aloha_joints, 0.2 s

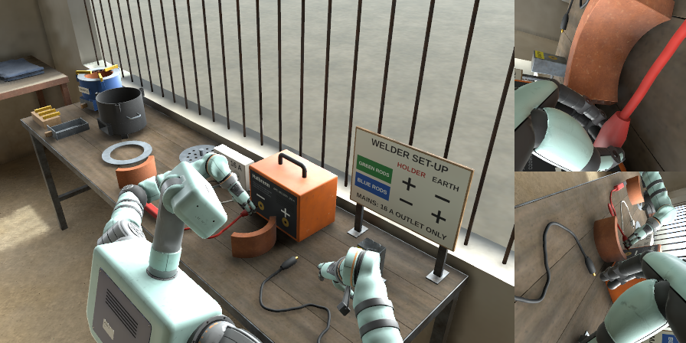R joints 40 96 6 129 -83 74 114, 445 -228 202, 42 1 -91, 0 100 0, 81, tips 13 -10 103, 18 89 104, 3 90 105. L joints 57 72 -24 92 -99 82 82, 606 299 72, 39 0 -92, 1 100 0, 17, tips 13 -24 104, 18 -54 105, 4 -54 105. Torso joints 105. Base. Camera -211 -712 1010, 56 65 -52, 75 -67 -3
[0.998, 1.263, -0.416, 1.599, -1.730, 1.424, 1.428, 0.21, 0.013, -0.024, 0.104, 0.018, -0.054, 0.105, 0.004, -0.054, 0.105, 0.705, 1.670, 0.111, 2.259, -1.454, 1.291, 1.985, 1.00, 0.013, -0.010, 0.103, 0.018, 0.089, 0.104, 0.003, 0.090, 0.105, 0.105, 0.000, 0.000, 0.000]

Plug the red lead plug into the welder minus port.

[1.009, 1.254, -0.427, 1.574, -1.727, 1.433, 1.400, 0.03, 0.015, -0.046, 0.096, 0.017, -0.039, 0.100, 0.004, -0.047, 0.102, 0.706, 1.669, 0.110, 2.259, -1.454, 1.291, 1.984, 1.00, 0.013, -0.010, 0.103, 0.018, 0.089, 0.104, 0.003, 0.090, 0.105, 0.105, 0.000, 0.000, 0.000]
